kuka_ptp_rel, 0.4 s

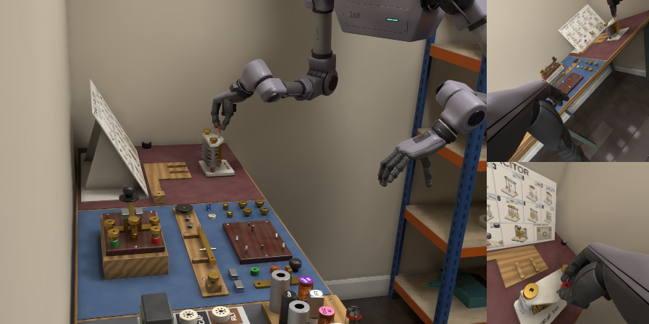R joints -19 3 118 -38 -94 95, 290 -399 159, 13 -6 -99, -10 -99 5, 10, tips 14 33 124, 21 57 125, 5 59 125, -12 43 56, -28 40 51. L joints -17 37 127 56 -68 -30, 369 289 188, 3 -4 -100, -64 77 -5, 96, tips 15 12 123, 26 -105 124, 5 -106 125, -16 -106 122, -40 -102 103. Torso joints 564. Base. Camera 1701 851 721, -73 -59 -34, -64 76 5

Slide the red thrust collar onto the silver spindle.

R: PTP_REL {A1 0.13, A2 0.37, A3 -0.49, A4 0.36, A5 0.18, A6 0.35}
R: GRIP(0.0)
R: SET_thumb({thumb_x -0.3, thumb_y -6.3, thumb_z 2.0})
R: SET_index({index_x 0.0, index_y 3.7, index_z 1.1})
R: SET_middle({middle_x 0.0, middle_y 3.2, middle_z 1.4})
